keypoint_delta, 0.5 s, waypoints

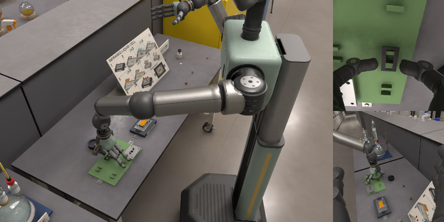R -9 651 1375, -72 7 -69, -69 5 72, 126, tips 0 -75 145, 23 74 147, 0 74 147, -23 74 147. L -271 1124 912, 0 100 0, -89 0 46, 27, tips 0 24 128, 23 -103 129, 0 -21 130, -23 -101 131. Base. Camera 1146, 0 67 74, 100 0 0

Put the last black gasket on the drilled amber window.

R499500500501501499501501499 L499508498506500498498500502t500498500i500500501m500501500r500499499 B499500500
